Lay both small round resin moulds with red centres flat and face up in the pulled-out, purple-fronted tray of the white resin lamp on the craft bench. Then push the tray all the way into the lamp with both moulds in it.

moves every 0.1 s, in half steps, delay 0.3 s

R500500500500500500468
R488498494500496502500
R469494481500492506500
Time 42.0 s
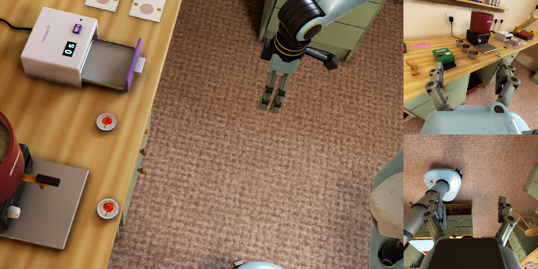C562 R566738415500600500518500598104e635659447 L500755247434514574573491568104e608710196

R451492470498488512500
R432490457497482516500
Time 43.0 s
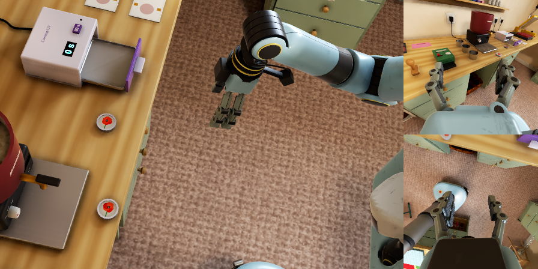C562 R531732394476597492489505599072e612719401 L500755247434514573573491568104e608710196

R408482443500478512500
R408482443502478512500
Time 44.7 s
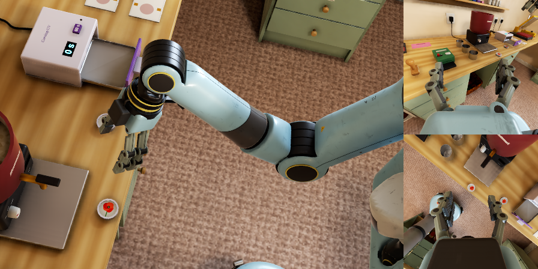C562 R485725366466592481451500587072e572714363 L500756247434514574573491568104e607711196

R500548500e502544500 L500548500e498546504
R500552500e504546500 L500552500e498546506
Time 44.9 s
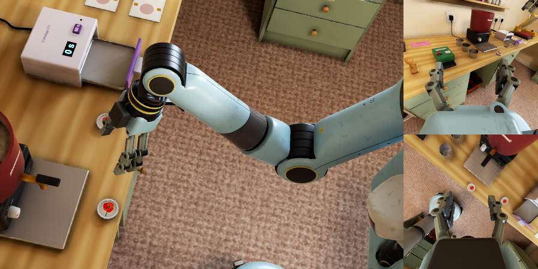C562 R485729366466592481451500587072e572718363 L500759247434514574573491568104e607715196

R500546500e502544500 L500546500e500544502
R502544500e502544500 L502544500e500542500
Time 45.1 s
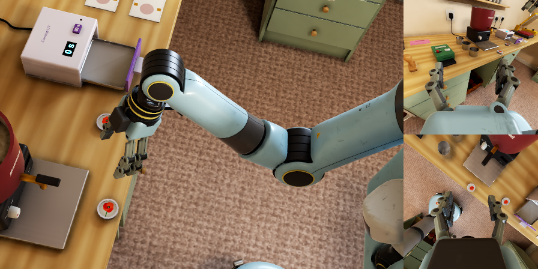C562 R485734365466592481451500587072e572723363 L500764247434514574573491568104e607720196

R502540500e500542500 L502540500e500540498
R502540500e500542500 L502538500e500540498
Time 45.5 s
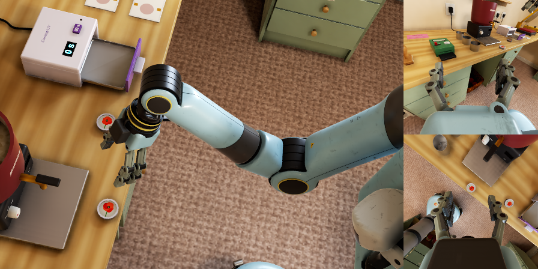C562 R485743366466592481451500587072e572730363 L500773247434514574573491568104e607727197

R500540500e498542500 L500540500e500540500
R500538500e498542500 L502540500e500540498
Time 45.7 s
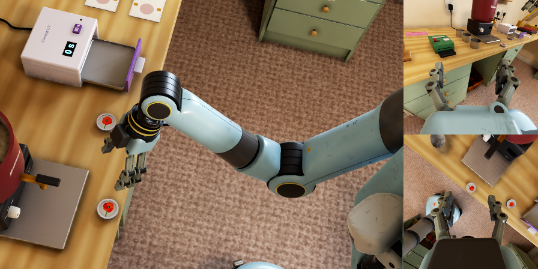C562 R485749366466592481451500587072e572737363 L500779247434514574573491568104e607734197

R500540500e500542500 L502540500e500540500
R500540500e500542500 L500538500e500538498
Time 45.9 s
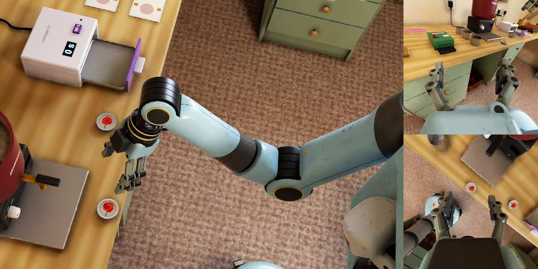C562 R485753366466592481451500587072e572742363 L500784247434514574573491568104e607738197

R502540500e500542500 L500540500e498540500
R502538500e498542500 L500538500e500538498
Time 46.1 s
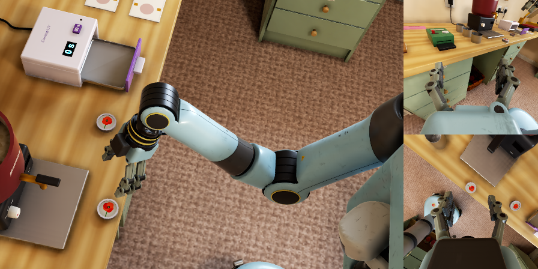C562 R485758366466592481451500587072e572746363 L500788247434514574573491568104e607743196

R500538500e498542500 L500538500e500538498
R500542500e498542500 L500542500e500540500
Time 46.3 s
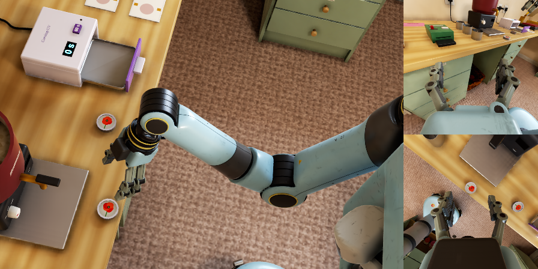C562 R485761366466592481451500587072e572749363 L500791247434514574573491568104e607745196

R500542500e498542500 L500542500e500540500
R500540500e498542500 L502540500e500538498
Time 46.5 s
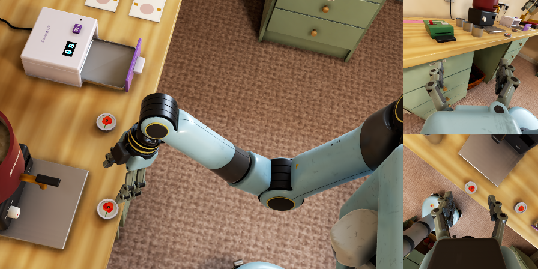C562 R485767366466592481451500587072e572756363 L500797247434514574573491568104e607751196

R500538500e498542500 L502538500e500538496
R500540500e498544500 L500540500e500538498
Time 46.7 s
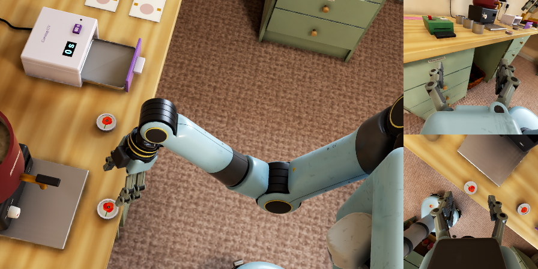C562 R485771366466592481451500587072e572760363 L500802247434514573573491568104e607756196

R500540500e498544500 L500540500e498540498
R500534500e496542500 L500536500e498536496
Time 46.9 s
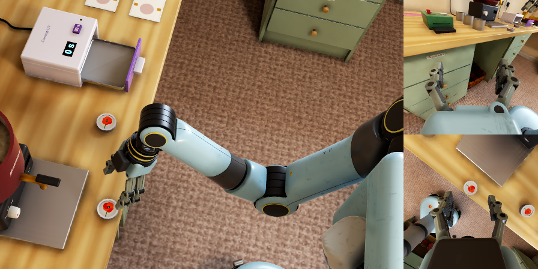C562 R485776366466592481451500587072e572765363 L500806247434514574573491568104e607760196

R500526500e492540500 L500528500e500532490
R500518500e494528500 L500518500e500522492
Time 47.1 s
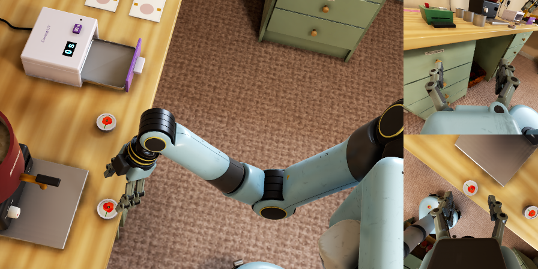C562 R485779366466592481451500587072e572767363 L500809247434514574573491568104e606762196

Re498514500 Le500510496
hold
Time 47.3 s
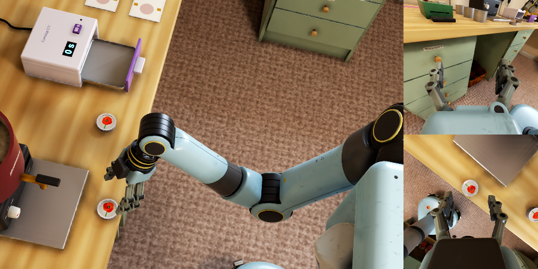C562 R485783366466592481451500587072e571772362 L500813247434514574573491568104e606766195

R502500500
hold
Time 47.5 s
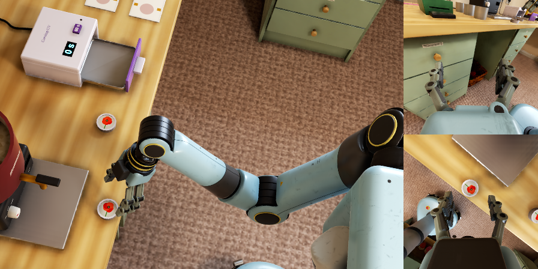C562 R485785365466592481451500587072e570776362 L500816247434514573573491568104e606769194

hold
R492524494
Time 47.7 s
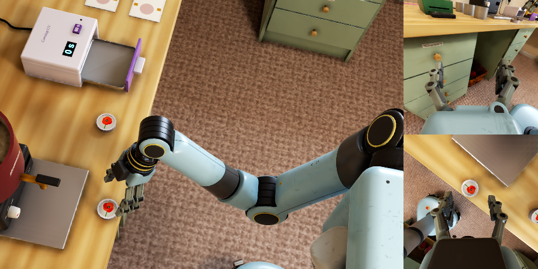C562 R485785365466592481451500587072e570776362 L500816247434514574573491568104e606769194

R484546487
R484548487
R488538492
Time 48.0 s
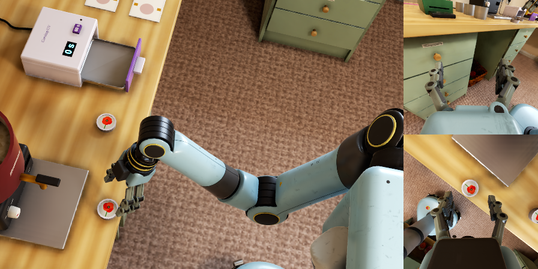C562 R485785365466592481451500587072e570776362 L500816247434514574573491568104e606769194

R490532494
R492526494
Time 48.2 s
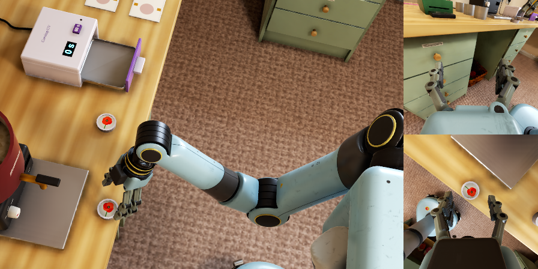C562 R483790364466592481451500587072e571776361 L500816247434514574573491568104e606769194

R494516496
hold
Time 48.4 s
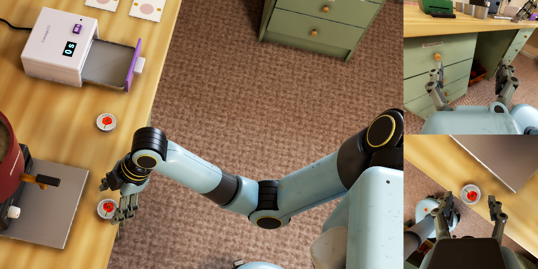C562 R482795363466592481451500587072e572777360 L500816247434514574573491568104e606769194

hold
hold
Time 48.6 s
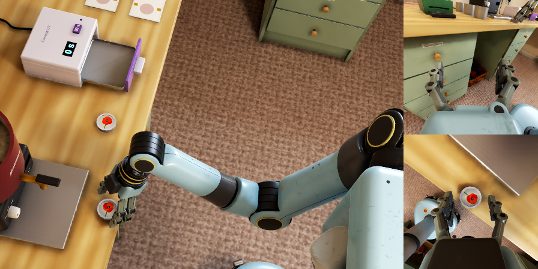C562 R481798362466592481451500587072e572777360 L500816247434514574573491568104e606769194

R502500500500500500470
hold
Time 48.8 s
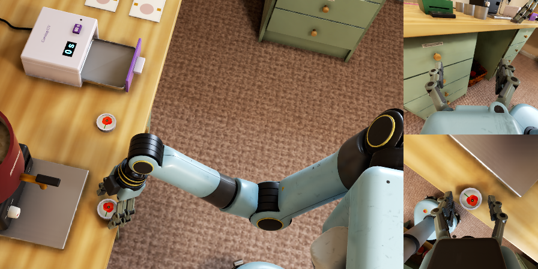C562 R480798362466592481451500587072e572777360 L500816247434514574573491568104e606769194

hold
hold
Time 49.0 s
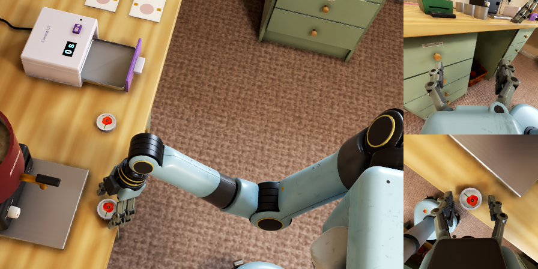C562 R480798362466592481451500587072e572777360 L500816247434514574573491568104e606769194

hold
hold
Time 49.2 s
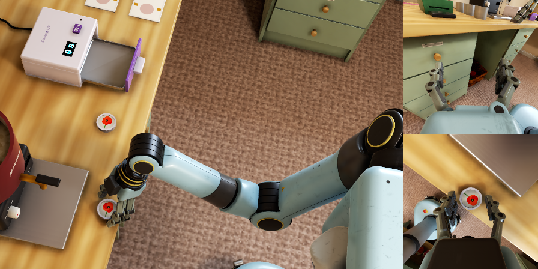C562 R481798362466592481451500587055e572777360 L500816247434514574573491568104e606769194

R500486504
R500464510500502500500
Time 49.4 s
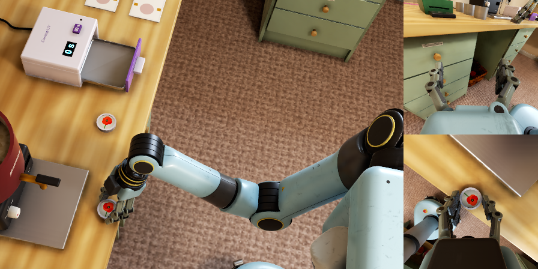C562 R481798362466592481451500587047e572777360 L500816247434514574573491568104e606769194

R497456534500508500496
R493468572500518500500
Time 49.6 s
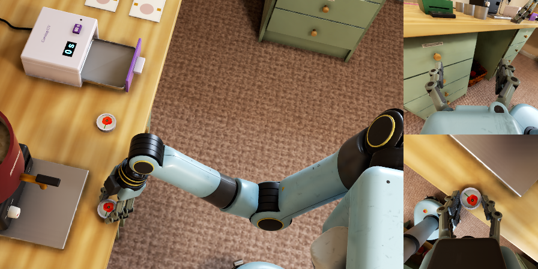C562 R481798362466592481451500587045e572777359 L500816247434514574573491568104e606769194

R492484600500524500500
R492490610500526500500
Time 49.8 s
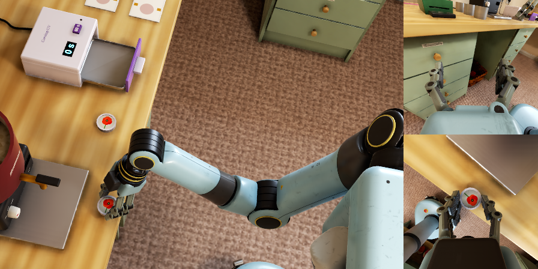C562 R480792366465592482453500589045e570776362 L500816247434514574573491568104e606769194

R494492612500528500500
R492492614500528502500 L500500500
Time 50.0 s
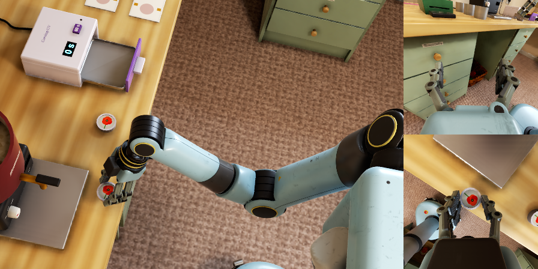C562 R479790376464592485462500592045e569775371 L500816247434514574573491568104e606769194

R492494614502528502500
R492492612502528500500
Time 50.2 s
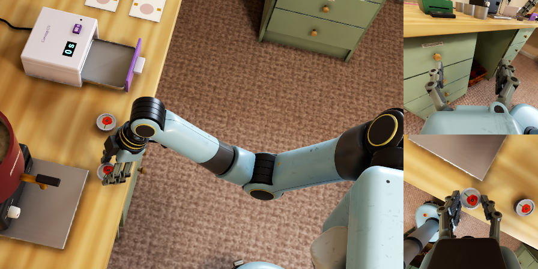C562 R479789388463592489471501596045e569773381 L500816247434514574573491568104e606769194

R494492612502528500500
R494492612500526500500
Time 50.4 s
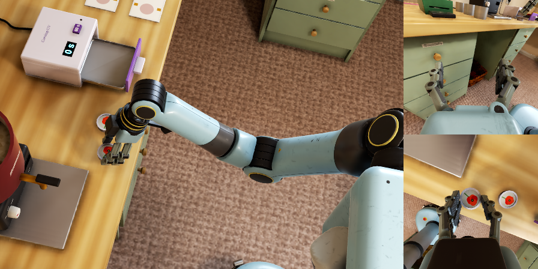C562 R477789401462592492482500598045e570771390 L500816247434514574573491568104e606769194

R494494612500526500500
R492494612502528500500
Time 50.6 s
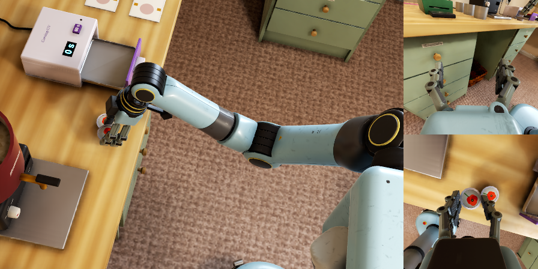C562 R477788413461592497492500600045e570768398 L500816247434514574573491568104e606769194

R492494612502528502500
R494496612502528502500
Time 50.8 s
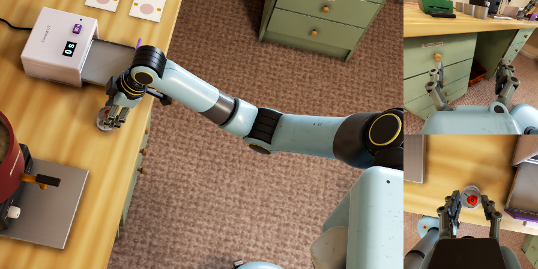C562 R476787425461592500502501600045e569764405 L500816247434514574573491568104e606769194

R494498610502526500500
R492498608502526500500
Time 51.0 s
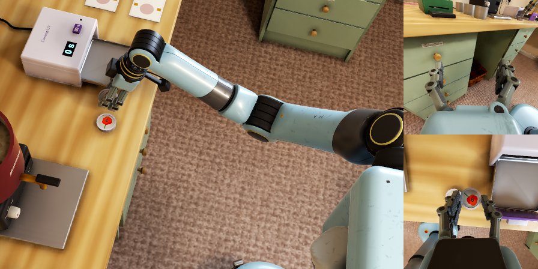C562 R475787438462592504512501599045e568759410 L500816247434514574573491568104e606769194

R494498594502524500500
R497498570504518500500
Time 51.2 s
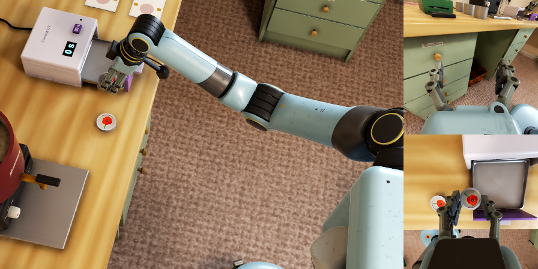C562 R474787450462592508522501597045e566754414 L500816247434514574573491568104e606769194

R498498542504510500500
R497498516502504500500
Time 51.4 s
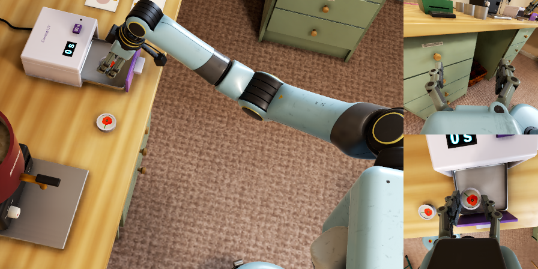C562 R473787461463592511531501595045e563748417 L500816247434514574573491568104e606769194

hold
R500500498
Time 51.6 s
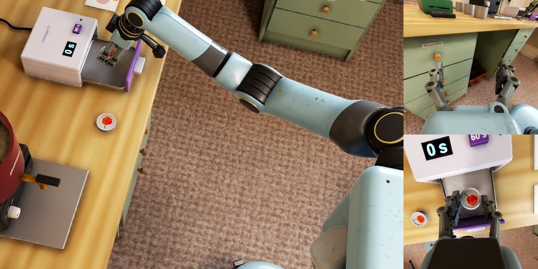C562 R473787466464592513536500593045e562745418 L500816247434514574573491568104e606769194

hold
hold
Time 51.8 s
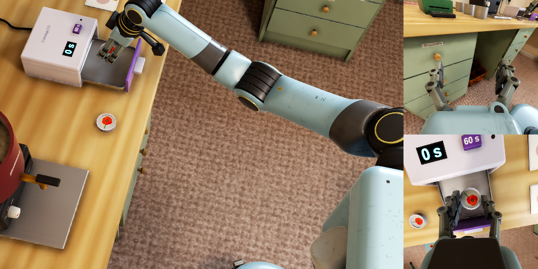C562 R473786467464592514536500593045e561745418 L500816247434514574573491568104e606769194

hold
R486514505
R472528511
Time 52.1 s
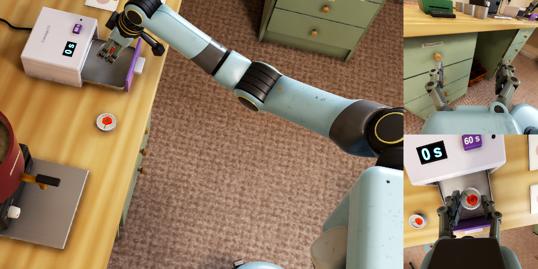C562 R473787467464592514536500593045e561745418 L500816247434514574573491568104e606769194

R472528511
R480522509
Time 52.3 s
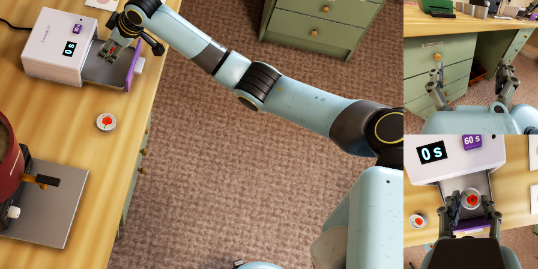C562 R473787467464592514536500593045e561745418 L500816247434514574573491568104e606769194

R490520504
R494516502
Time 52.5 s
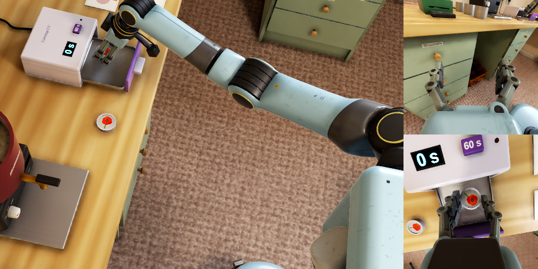C562 R468791468464592513536500593045e555738416 L500816247434514573573491568104e606769194

R498510500
hold
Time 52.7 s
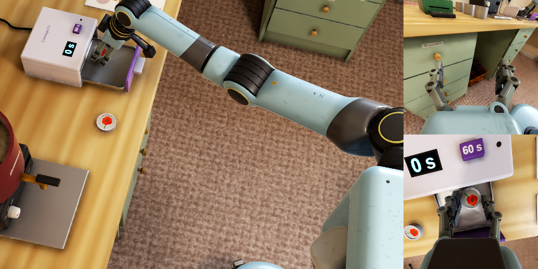C562 R467794469464592514536500593045e553735416 L500816247434514574573491568104e606769194

hold
hold
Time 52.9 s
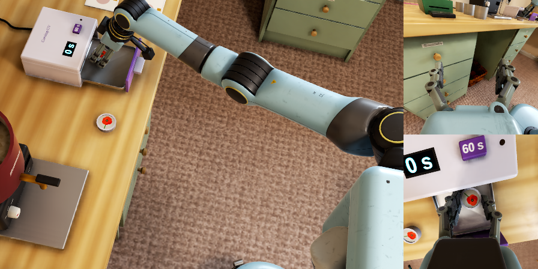C562 R467795469464592514536500593045e553734415 L500816247434514574573491568104e606769194

R500502500500500500513
hold
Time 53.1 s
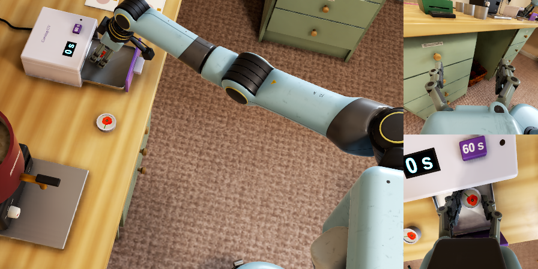C562 R467795469464592514536500593045e553734415 L500816247434514574573491568104e606769194

hold
hold
hold
